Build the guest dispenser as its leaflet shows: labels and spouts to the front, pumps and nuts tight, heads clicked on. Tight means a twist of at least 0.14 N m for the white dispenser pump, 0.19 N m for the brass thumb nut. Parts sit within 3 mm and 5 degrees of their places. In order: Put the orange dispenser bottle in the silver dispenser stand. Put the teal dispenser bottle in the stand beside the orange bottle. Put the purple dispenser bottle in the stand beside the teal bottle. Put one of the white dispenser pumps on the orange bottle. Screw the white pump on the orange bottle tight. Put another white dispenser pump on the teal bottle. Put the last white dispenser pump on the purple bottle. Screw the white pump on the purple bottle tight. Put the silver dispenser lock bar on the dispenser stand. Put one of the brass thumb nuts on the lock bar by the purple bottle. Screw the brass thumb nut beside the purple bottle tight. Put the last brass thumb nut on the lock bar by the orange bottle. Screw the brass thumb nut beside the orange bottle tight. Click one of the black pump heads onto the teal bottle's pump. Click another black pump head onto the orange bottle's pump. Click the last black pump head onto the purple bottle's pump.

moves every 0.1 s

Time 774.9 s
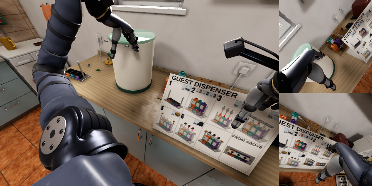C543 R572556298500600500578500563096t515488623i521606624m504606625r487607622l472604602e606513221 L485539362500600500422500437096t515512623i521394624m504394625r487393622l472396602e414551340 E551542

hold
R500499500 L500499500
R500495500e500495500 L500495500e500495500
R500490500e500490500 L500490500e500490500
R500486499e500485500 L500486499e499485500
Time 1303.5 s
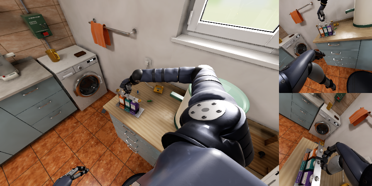C547 R478638389500600499434500575016t516531624i523561625m506562625r490543556l478542550e570571348 L434655257533594507493510401096t515512623i521394624m504394625r487393622l472396602e457626166 E456547

hold
R501501500t501524491i498488496m499487494
R501503500500498500500t501526491m499486494
R500504500500497499500t502526490
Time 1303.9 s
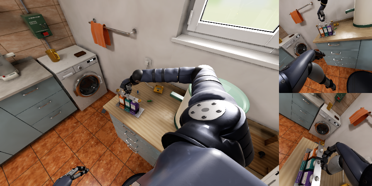C547 R478639389500600499433500574016t515531624i523561625m506562625r490543556l478542550e570571348 L434655257533594507493510401096t515512623i521394624m504394625r487393622l472396602e457626166 E456547

R500504500501496499500
R500504500501497500500
R501505500500498500500
R500505500
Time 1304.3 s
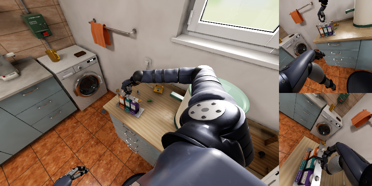C547 R478641389501600500430501571016t515531624i523561625m506562625r490543556l478542550e570571348 L434655257533594507493510401096t515512623i521394624m504394625r487393622l472396602e457626166 E456547

R500505500
R500505500
R499504500
R499504500
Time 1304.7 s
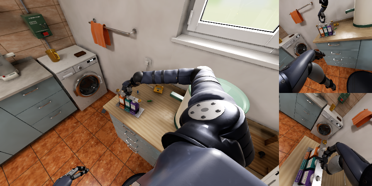C547 R478643389501600500429501571016t515531624i523561625m506562625r490543556l478542550e569572348 L434655257533594507493510401096t515512623i521394624m504394625r487393622l472396602e457626166 E456547

R500505500
R501506500
R501507500
R501508500
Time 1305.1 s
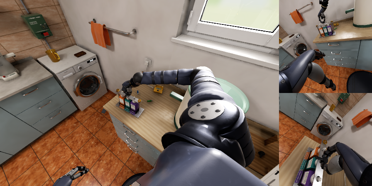C547 R478644389500600500429500571016t515531624i523561625m506562625r490543556l478542550e569573348 L434655258533594507493510401096t515512623i521394624m504394625r487393622l472396602e457626167 E456547

hold
hold
R501504500t501525491i499487496
R501500500
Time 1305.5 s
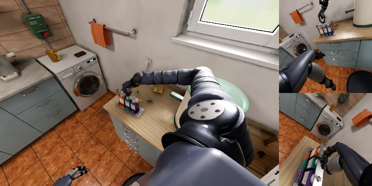C547 R478644389500600500429500571015t515531624i523561625m506562625r490543556l478542550e569573348 L434655258533594507493510401096t515512623i521394624m504394625r487393622l472396602e457626167 E456547

R501498501
R500495501
hold
hold
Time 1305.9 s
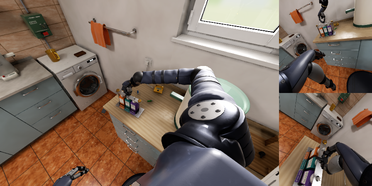C547 R478643389501600500429501571015t514531624i525560625m506563626r490543556l478542550e569572348 L434655257533594507493510401096t515512623i521394624m504394625r487393622l472396602e457626166 E456547

hold
Rt500512496i498495498m500493497
Rt500499500i500499500m500499500
Rt500499500i500501500m500501500
Rt500498500i500502500m500503500
Rt500498500i500504500m500504500
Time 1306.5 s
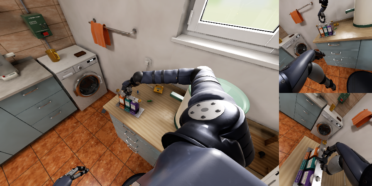C547 R478642389501600500429501571021t514528624i524562625m506565626r490543556l478542550e569572348 L434655257533594507493510401096t515512623i521394624m504394625r487393622l472396602e457626166 E456547

Rt500493500i500509500m500508500r500499502l500499501
Ri500509500r500500504l501498505
Rm500504499r500499504l500498504
Ri499502500r500497504l500500504
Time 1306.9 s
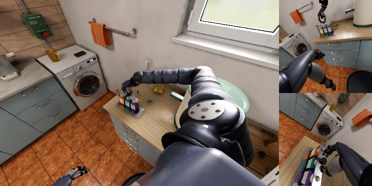C547 R478642389501600500429501571035t514522624i524571625m506572626r490543560l478540554e569572348 L434655257533594507493510401096t515512623i521394624m504394625r487393622l472396602e457626166 E456547

Rt501500500r500498504l500499504
Rr500499505l501499504
hold
hold
Rr500500501l500500501
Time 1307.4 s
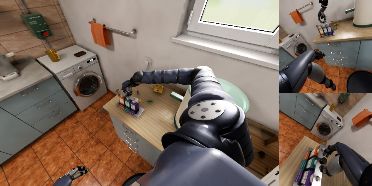C547 R478642389501600500429501571035t515522624i524572625m506572625r490540566l479539559e569572348 L434655257533594507493510401096t515512623i521394624m504394625r487393622l472396602e457626166 E456547

hold
R499500500
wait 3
R500487500
R501473500
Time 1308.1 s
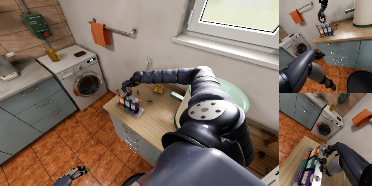C547 R478640389501600500429501571035t515522624i524572625m506572625r490540566l478539560e569572348 L434655257533594507493510401096t515512623i521394624m504394625r487393622l472396602e457626166 E456547

R502458502500497500500
R504449504500494500500
R505439506500491500500
R505434506500489500500
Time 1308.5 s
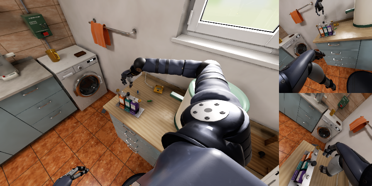C547 R479619390501600500424500565035t515522624i524572625m506572625r490540566l478539560e573564348 L434655257533594507493510401096t515512623i521394624m504394625r487393622l472396602e457626166 E456547

R505432506500488500500
R506435506500488500500
R505443505499490500500e498484503
R504453504499492500500e495487504
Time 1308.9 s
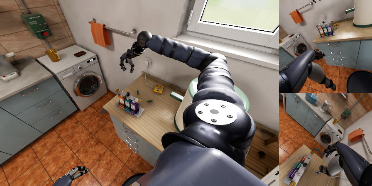C547 R482591393500600501414500551035t515522624i524572625m506572625r490540566l478539560e574557349 L434655257533594507493510401096t515512623i521394624m504394625r487393622l472396602e457626166 E456547

R503466504500494500500
R502478502500496500500
R501489501
R500497501
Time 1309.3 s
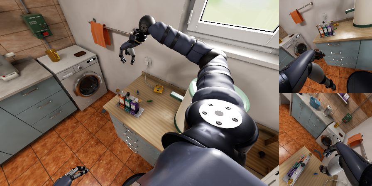C547 R483580394500600500411500545035t515522624i524572625m506572625r490540566l478539560e573554350 L434655257533594507493510401096t515512623i521394624m504394625r487393622l472396602e457626166 E456547

hold
hold
B500500502
B500500512
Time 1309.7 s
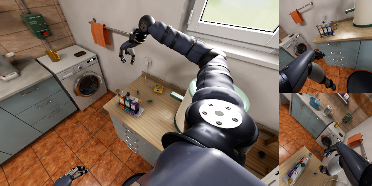C547 R483580394500600500411500545035t515522624i524572625m506572625r490540566l478539560e572554350 L434655257533594507493510401096t515512623i521394624m504394625r487393622l472396602e457626166 E456547

B500500529
R498500499 B500500544
B500500550
R497500499500499499500 B500500545
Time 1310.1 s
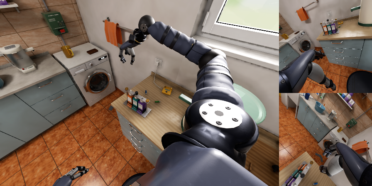C547 R482580394500600500411500545035t515522624i524572625m506572625r490540566l478539560e572554350 L434655257533594507493510401096t515512623i521394624m504394625r487393622l472396602e457626166 E456547

B500500531
B498500512
R505500501500501501500 B491500501
R505499500 B479500498
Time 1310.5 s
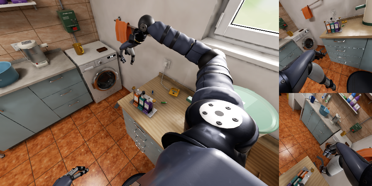C547 R483580394501600500411501545035t515522624i524572625m506572625r490540566l478539560e574554349 L434655257533594507493510401096t515512623i521394624m504394625r487393622l472396602e458626165 E456547

B466500499
B454500499
B446500499
B441500500
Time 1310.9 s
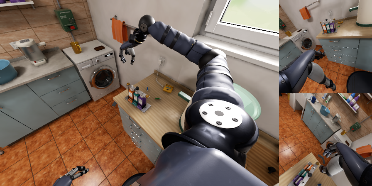C547 R483580394500600500411500545035t515522624i524572625m506572625r490540566l478539560e575554347 L434655257533594507493510401096t515512623i521394624m504394625r487393622l472396602e460626163 E456547

B438500500
B439500500
B444500499
B451500500
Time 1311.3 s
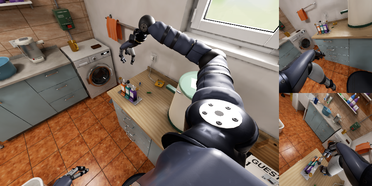C547 R482580394500600500411500545035t515522624i524572625m506572625r490540566l478539560e572554350 L434655257533594507493510401096t515512623i521394624m504394625r487393622l472396602e457626166 E456547

B460500500
B472500500
B486500500
B496500497
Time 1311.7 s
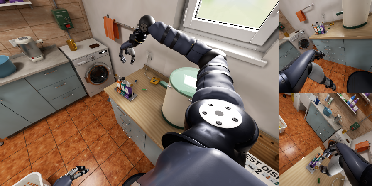C547 R482579394500600501411499545035t515522624i524572625m506572625r490540566l478539560e571554351 L434654258533594508493511401096t515512623i521394624m504394625r487393622l472396602e456626168 E456547

B501500490
B501500480
R502500500 B500500470
R505498498500500500500 B500500460
